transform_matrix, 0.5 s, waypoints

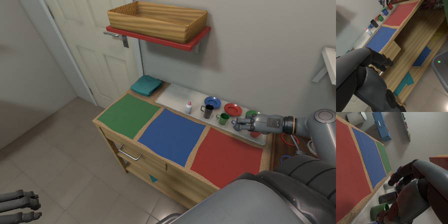R 289 -494 104, 61 -3 -79, 48 81 34, 50, tips 20 10 124, 27 83 125, 6 69 109, -14 42 56. L 311 280 183, 1 0 -100, -17 99 0, 96, tips 17 13 122, 29 -106 123, 6 -107 125, -18 -107 121. Base. Head -28 48. Camera 119 -37 604, 59 -31 -74, -47 -88 0
right matrix: -0.635 0.477 0.608 0.289 0.583 0.812 -0.028 -0.494 -0.507 0.337 -0.793 0.104; gripper: 0.050; thumb: 0.020 0.010 0.124; index: 0.027 0.083 0.125; middle: 0.006 0.069 0.109; ring: -0.014 0.042 0.056
left matrix: -0.986 -0.167 0.007 0.311 -0.167 0.986 -0.001 0.280 -0.007 -0.002 -1.000 0.183; gripper: 0.096; thumb: 0.017 0.013 0.122; index: 0.029 -0.106 0.123; middle: 0.006 -0.107 0.125; ring: -0.018 -0.107 0.121
base: 0.000 0.000 0.000
head: -0.490 0.839

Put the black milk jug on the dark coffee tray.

right matrix: -0.876 0.150 0.458 0.408 0.193 0.980 0.049 -0.466 -0.441 0.131 -0.888 0.103; gripper: 0.051; middle: 0.006 0.072 0.114; ring: -0.013 0.042 0.056
left matrix: -0.986 -0.167 0.006 0.312 -0.167 0.986 0.000 0.280 -0.006 -0.002 -1.000 0.183
head: -0.488 0.838
